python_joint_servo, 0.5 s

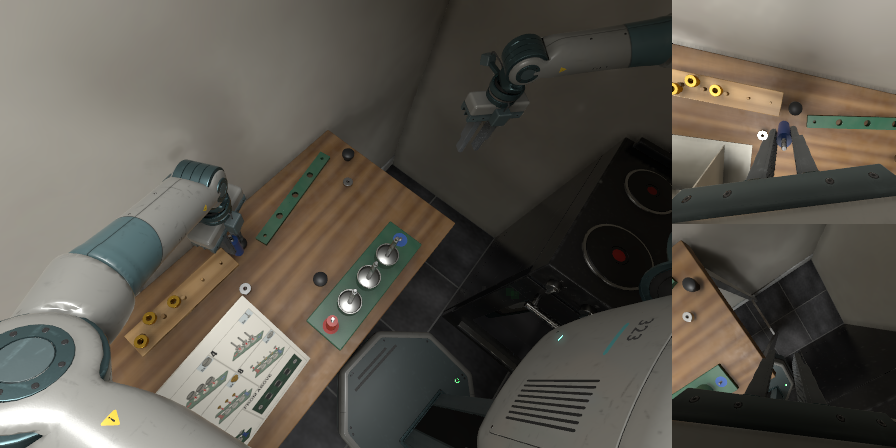R joints 100 77 -116 119 -96 74 -102, 459 -454 179, 0 0 -100, -58 -82 0, 32. L joints 97 22 -125 84 -79 59 -98, 670 151 136, 0 0 -100, 43 -90 0, 24. Torso joints 894. Base. Camera 333 211 876, 26 -33 -91, -70 -72 6
right.servo_j([1.737, 1.339, -2.031, 2.082, -1.684, 1.291, -1.778])
right.gripper.move(0.032)
left.servo_j([1.699, 0.392, -2.174, 1.468, -1.379, 1.034, -1.708])
left.gripper.move(0.024)
torso.move(0.894)
base.move(0.000, 0.000, 0.000)

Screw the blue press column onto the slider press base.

right.servo_j([1.736, 1.337, -2.032, 2.083, -1.686, 1.290, -1.776])
left.servo_j([1.751, 0.240, -2.163, 1.665, -1.423, 1.018, -0.932])
left.gripper.move(0.000)
